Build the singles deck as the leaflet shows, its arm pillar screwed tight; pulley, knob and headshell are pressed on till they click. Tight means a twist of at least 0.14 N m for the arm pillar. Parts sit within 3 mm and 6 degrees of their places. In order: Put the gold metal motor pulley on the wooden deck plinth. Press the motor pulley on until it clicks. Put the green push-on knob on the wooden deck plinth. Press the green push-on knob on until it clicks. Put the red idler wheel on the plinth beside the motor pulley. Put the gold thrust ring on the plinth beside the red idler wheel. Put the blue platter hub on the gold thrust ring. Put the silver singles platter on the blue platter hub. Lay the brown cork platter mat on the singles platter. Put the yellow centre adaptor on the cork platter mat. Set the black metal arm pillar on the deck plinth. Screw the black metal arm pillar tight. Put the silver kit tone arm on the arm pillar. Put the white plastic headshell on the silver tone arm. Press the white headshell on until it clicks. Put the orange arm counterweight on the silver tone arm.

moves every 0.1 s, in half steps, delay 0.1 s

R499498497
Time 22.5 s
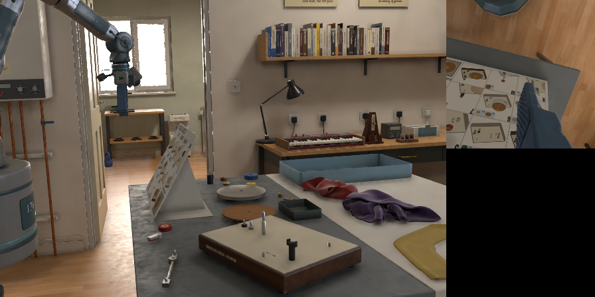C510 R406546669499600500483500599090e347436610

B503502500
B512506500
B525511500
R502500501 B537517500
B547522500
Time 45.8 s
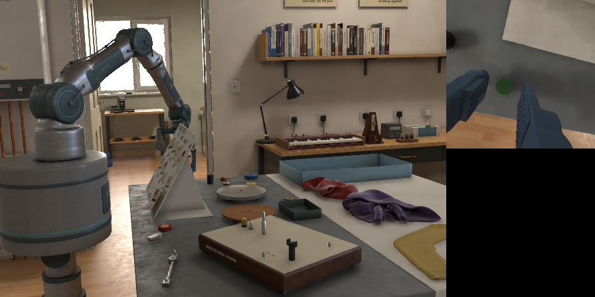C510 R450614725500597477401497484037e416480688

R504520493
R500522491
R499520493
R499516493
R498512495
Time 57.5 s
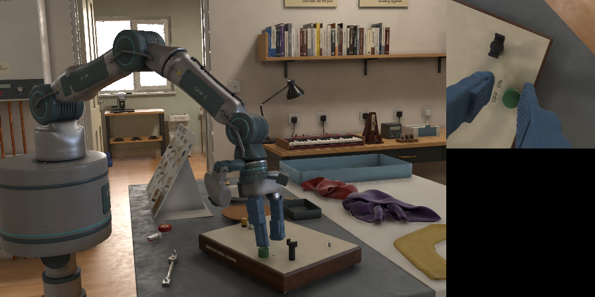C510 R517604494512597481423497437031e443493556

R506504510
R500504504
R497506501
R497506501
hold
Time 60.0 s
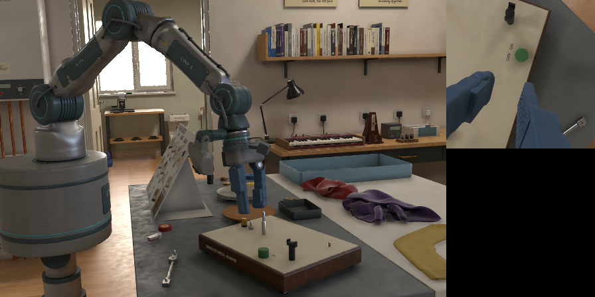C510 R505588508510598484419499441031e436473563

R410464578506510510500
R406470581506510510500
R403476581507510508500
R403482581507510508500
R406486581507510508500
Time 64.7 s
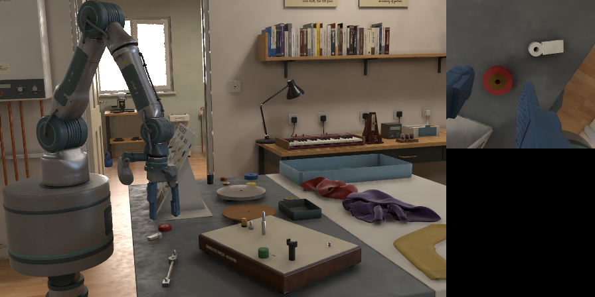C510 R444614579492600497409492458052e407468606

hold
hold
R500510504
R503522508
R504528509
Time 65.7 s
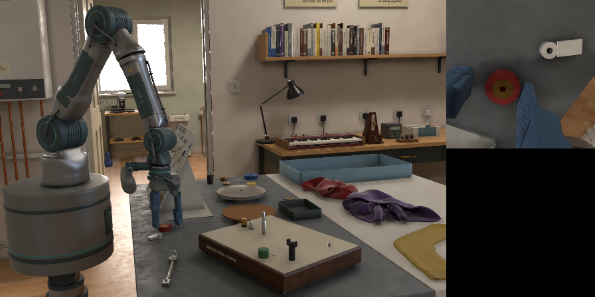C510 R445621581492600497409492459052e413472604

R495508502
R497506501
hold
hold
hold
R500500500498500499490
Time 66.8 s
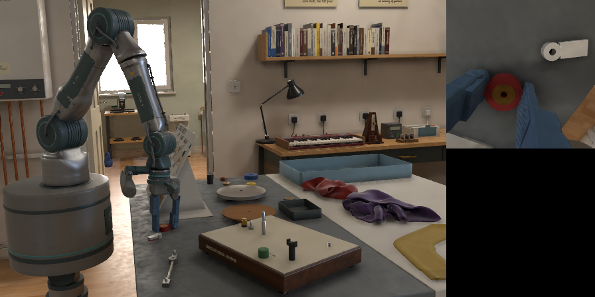C510 R445624581493600497409492458037e415473603

R497498501
R497486501
R497470501
R497446501
R497436501
R499454502
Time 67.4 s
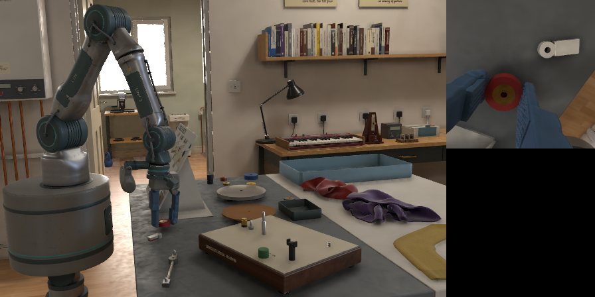C510 R445618581493600497410492458037e411470605

R499482502
hold
hold
hold
hold
R497498501
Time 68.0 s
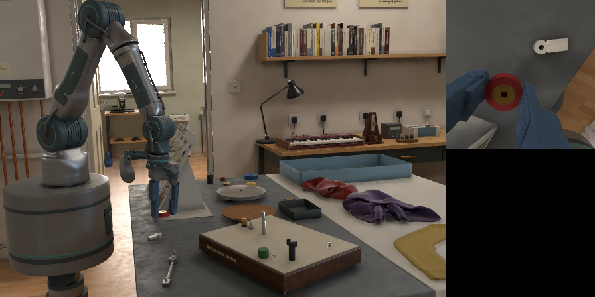C510 R445613581493600497409492458037e407467608

hold
R496498500
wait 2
R499498502
R504486500
R512468495
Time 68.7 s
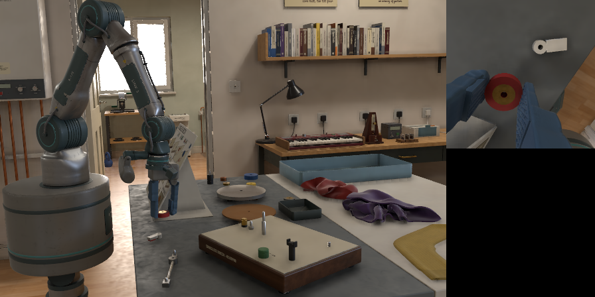C510 R444613581493600497409492458037e407467608

R528454485
R549450473
R572454462
R590460453
R599468449
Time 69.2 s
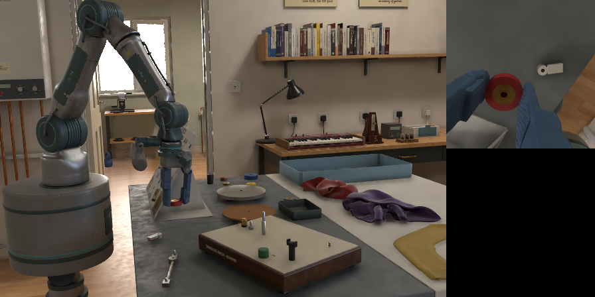C510 R457602574492600497410492458037e406466608

R603474446
R603480446
R604486445
R600494447
R597500450
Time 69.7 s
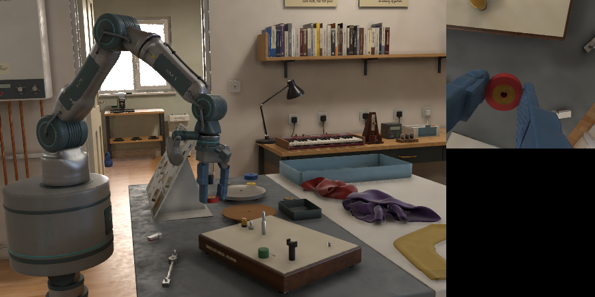C510 R485597559492600497410492458037e420478601

R585508455
R571514462
R549520473
R530526484
R515522492
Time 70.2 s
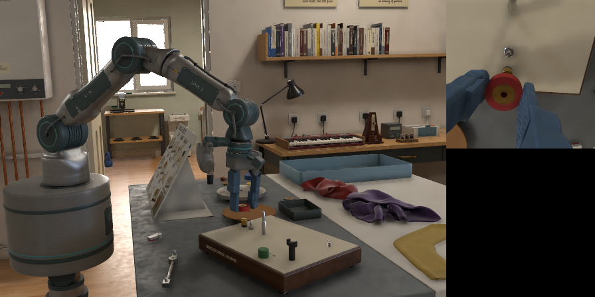C510 R504601549492600497410492458037e433495594

R505512498500500500500
hold
hold
hold
R504498484
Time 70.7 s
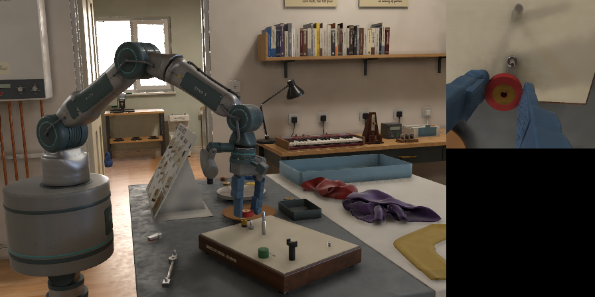C510 R505604548492600497410492458037e435498592

R510500467
R511504465501502498500
R507504477
R503500490
R498502499
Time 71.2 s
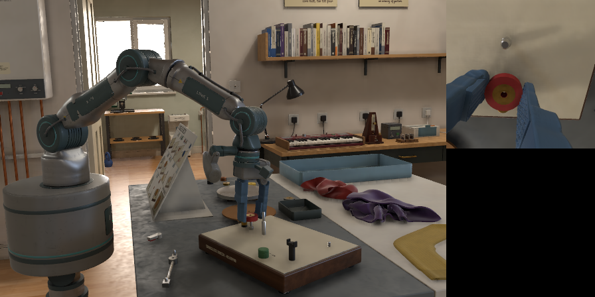C510 R508605541493600498409493459037e437503589

hold
R496502503
R499502502
R499502502
R497502501
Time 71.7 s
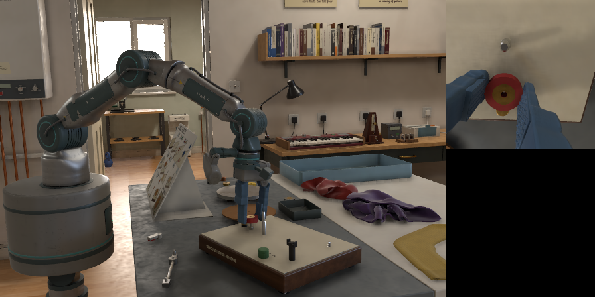C510 R508606541493600498409493459037e437504588

R496502503
hold
hold
hold
R497504501
R497510501
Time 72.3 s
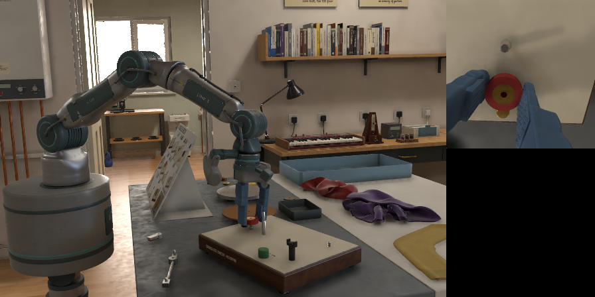C510 R508607541493600498409493459037e437504588

R497510501
R496506503
hold
hold
hold
R497498501500500500511
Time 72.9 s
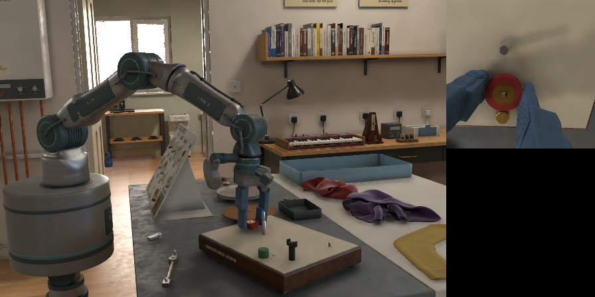C510 R508609541493600498409493459037e438506588

hold
hold
hold
R496496503
R495494502
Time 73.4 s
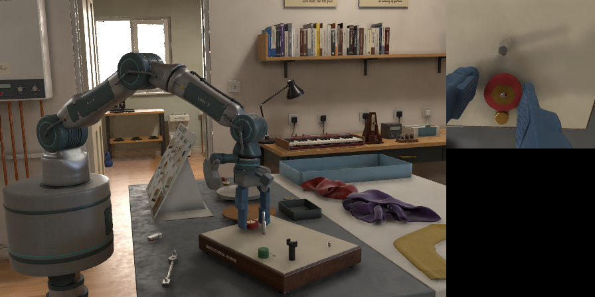C510 R508610541493600498409493459048e438506588

R494490499
R496478500
R499468502
R501472503
R499488502
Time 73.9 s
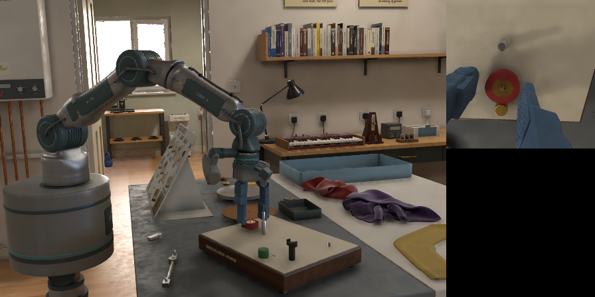C510 R507605541493600498409493459048e437504588

hold
hold
R501482521499498502500
R504470542499494502500
R509470572497492501500
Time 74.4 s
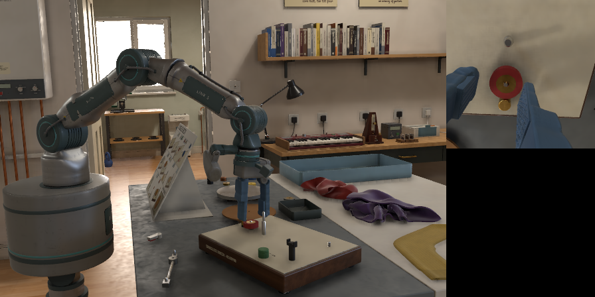C510 R508603543492600498410492458048e437503589

R509480594498492499500
R507492615500492500500
R505498625499492502487
R502502631499492502500
R501502632501492503500
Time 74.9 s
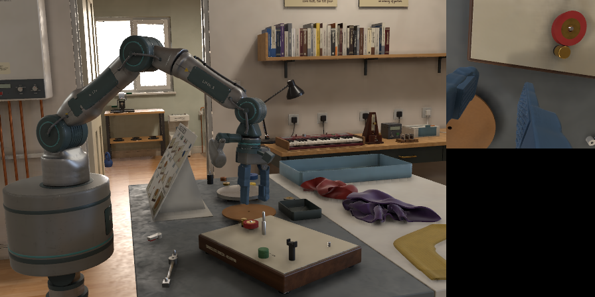C510 R510601570492600495413490452043e437493603

R497504631502492501500
R496506630502494501500
R493506631500494500500
R492508632500494500500
R489508633502494501500
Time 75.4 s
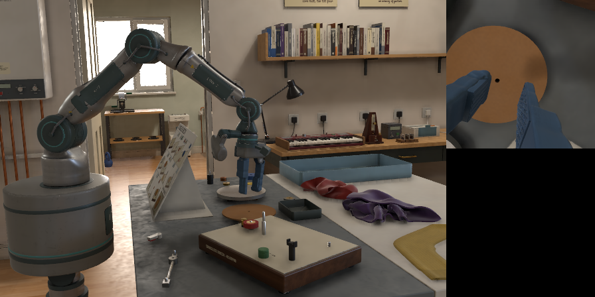C510 R510603604491599494416489446035e437487620

R488506631501494503500
R487506630
R484508631500496500500
R479508631502496501500
R479506631502494501500
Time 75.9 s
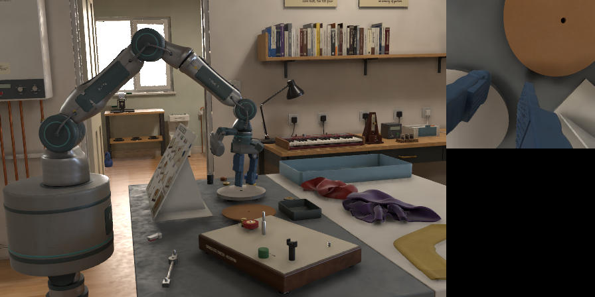C510 R507606638491599492419488443035e436485637

R480504629
R478506630500496500500
R476506629501496503500
R474506628501496503500
R473504625
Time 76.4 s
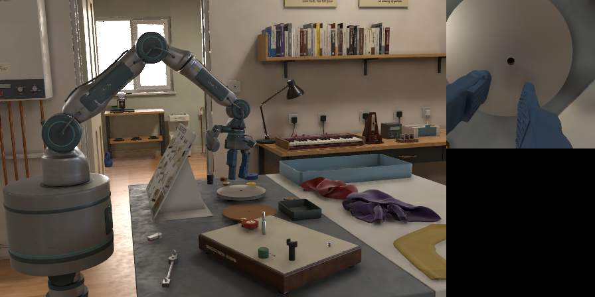C510 R502608672489599491421486440035e435486654

R471504626500496500500
R471506622
R470508614502496501500
R473510598
R475514581502498501500
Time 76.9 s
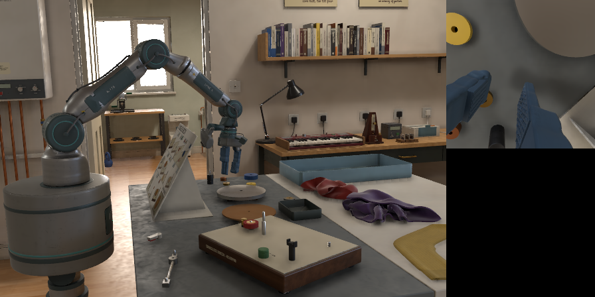C510 R495610703489599490423485437035e433491671

R481520555
R487524534
R496514513
hold
R499496497
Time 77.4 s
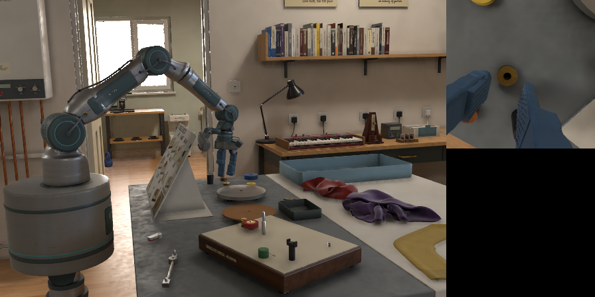C510 R492615715489599490424485437035e433496679

hold
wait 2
R498498495
hold
R500496496
hold
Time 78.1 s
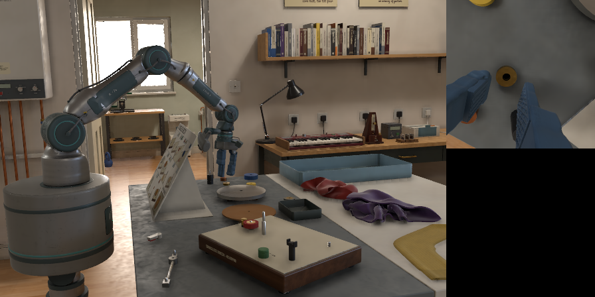C510 R492615714489599491424486437035e433496679

hold
hold
R500510496
R503522495
R504530496
R504526496
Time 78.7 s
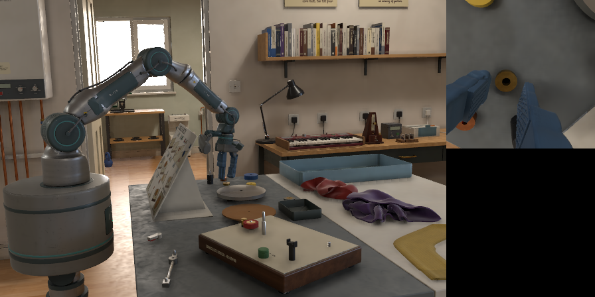C510 R493618714489599491424485437035e434497679

R500522496
R497514496
R497510496
R497508496
R497506496
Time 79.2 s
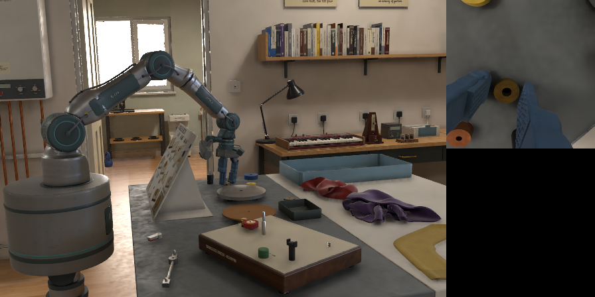C510 R493623713489599491424485437035e436501680

R496504498
hold
hold
R497504496499498502487
hold
hold
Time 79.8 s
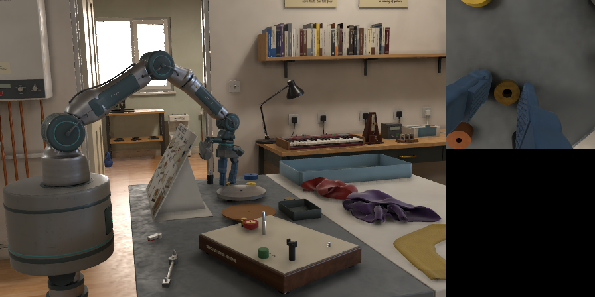C510 R493624713490599491424487437034e436501680

hold
R495500497
R495486497500500500494
R495470497
R498446499
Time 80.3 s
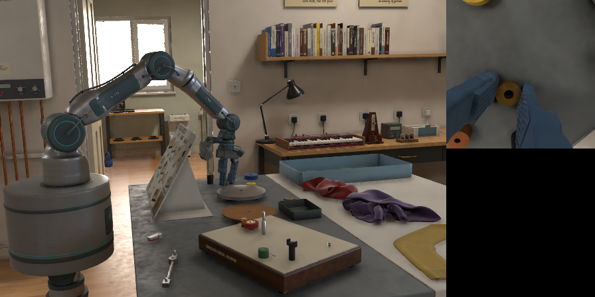C510 R493623713489599491424485436026e436501680

R499436497
R499452497
hold
hold
hold
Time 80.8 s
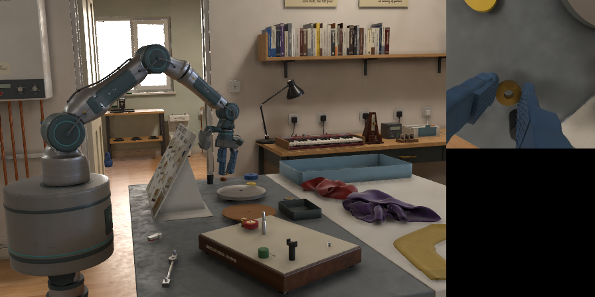C510 R493613713489599491424486436026e433495678

R499474488
R501452476
R505436449
R507438423
R510440400
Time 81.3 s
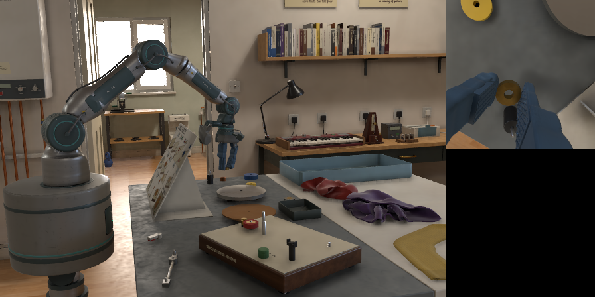C510 R493606708489599491424486436026e430490674

R512446386497502501500
R514452377
R513460375
R512464372
R512468372
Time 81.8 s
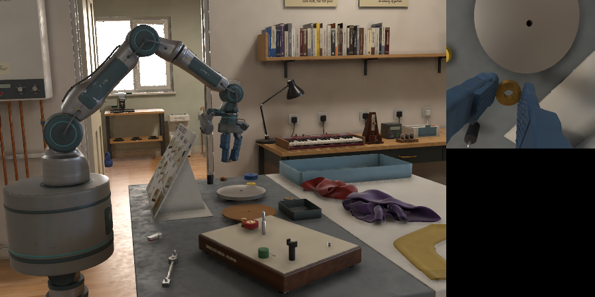C510 R497593680489599491424486437026e427479658

R513472370
R513476370
R513478370
R515480371
R515482371
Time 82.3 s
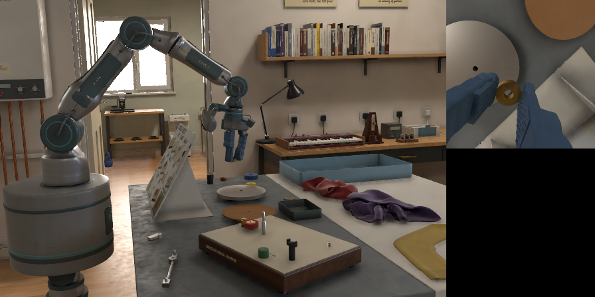C510 R500586646489599492424486437026e425475642

R515486371
R512488372
R512488372
R512490372496500498500
R513492370
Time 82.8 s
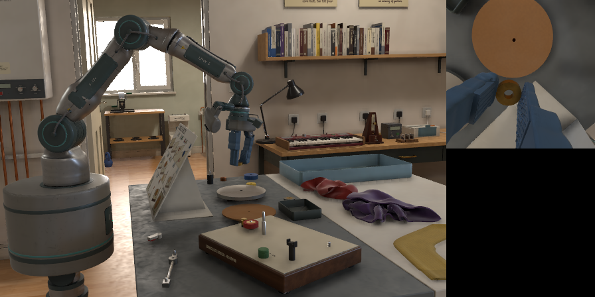C510 R504583613489599492424486437026e427476628

R512494372
R514494373
R514498373
R514502373
R512504374
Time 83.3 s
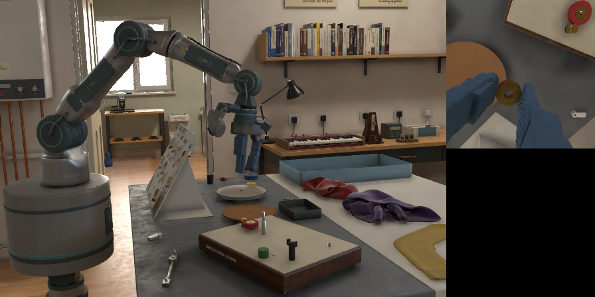C510 R508582579489599491424486437026e431483612

R512508374
R512512378
R512520387496500500500
R510526404
R506532425
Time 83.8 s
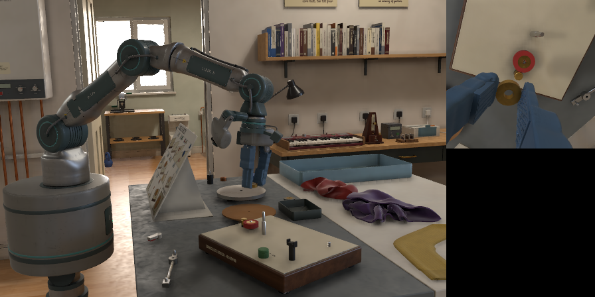C510 R512586547489599491424486437026e437498595

R504536453
R501534476
R501520494
R498504499
hold
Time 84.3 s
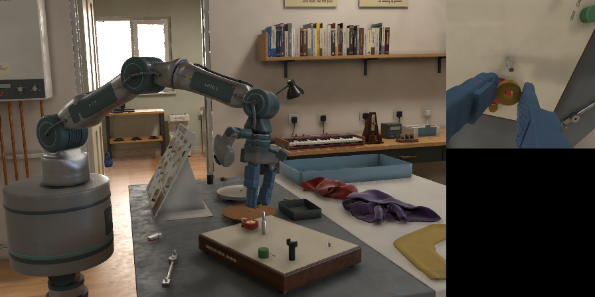C510 R513594534489599490424485437026e440509588

hold
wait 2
R498498504
R497498505
R497496505
hold
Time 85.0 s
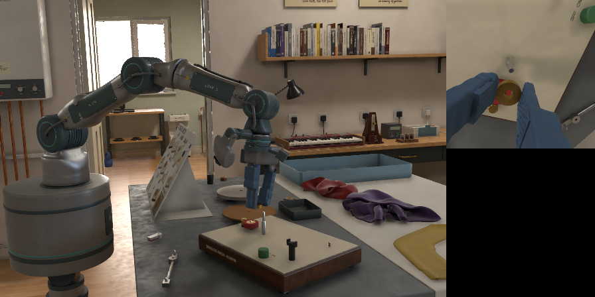C510 R513595535489599489424485437026e440509589

R496496503
hold
R501498498
R511500487502500501500
R517502479
R514504480
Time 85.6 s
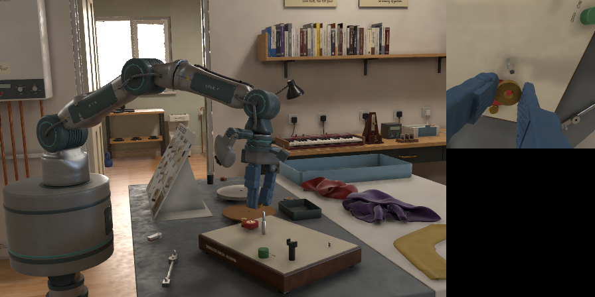C510 R514595534489599490424485437026e441511588

R508504488
R502504496
R497508501
R496508503
R496508503
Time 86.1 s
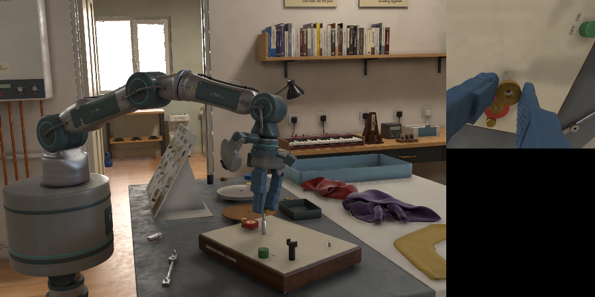C510 R517597531489599490424485437026e443519585

R497508501
R497510501
R497510501
R496510503
R496510503
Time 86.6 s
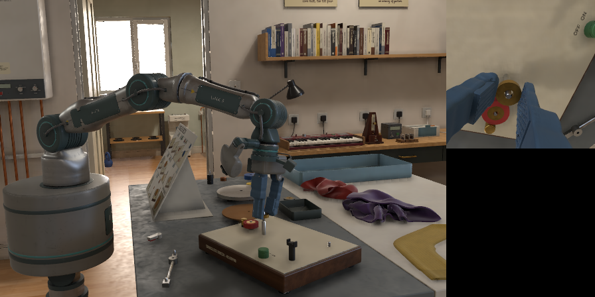C510 R517600530489599490424485437026e444520585

R496508503
R496504503
R496502503
R496502503
R496502503
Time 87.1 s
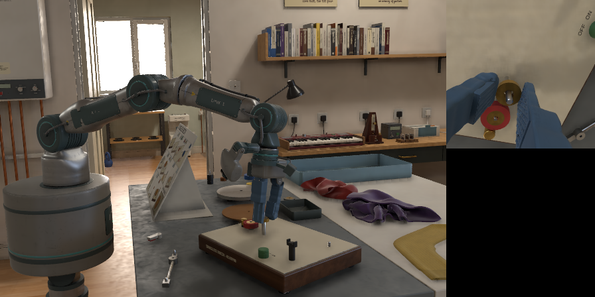C510 R517603531489599490424485437026e444521585

R496502503
hold
hold
hold
hold
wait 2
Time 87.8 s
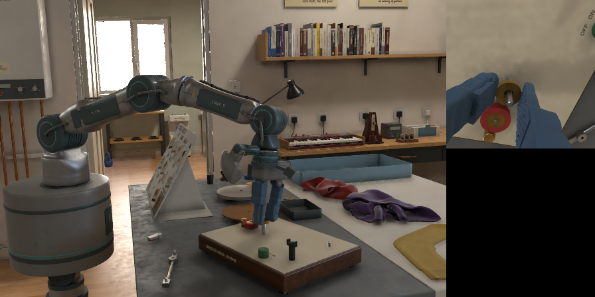C510 R517604531489599490424485437026e444521585

R495496502
hold
hold
R495510502
R495522502
R495532502
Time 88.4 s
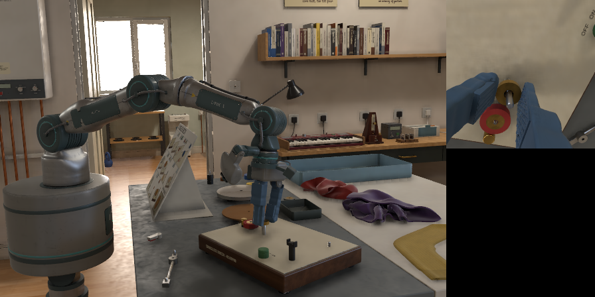C510 R517605531489599490424485437026e444521585

R496530503
R496522503
R496510503
R496502503
hold
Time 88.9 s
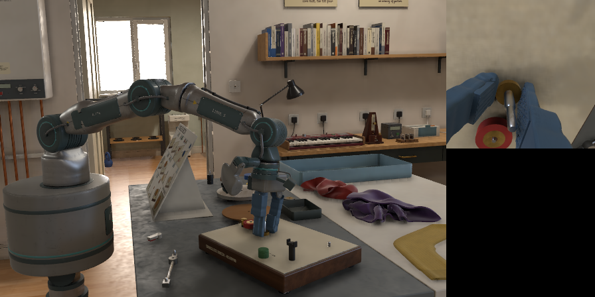C510 R517611531489599490424485437026e445524585

hold
R495498502500500500510
R495498502500500500509
hold
hold
hold
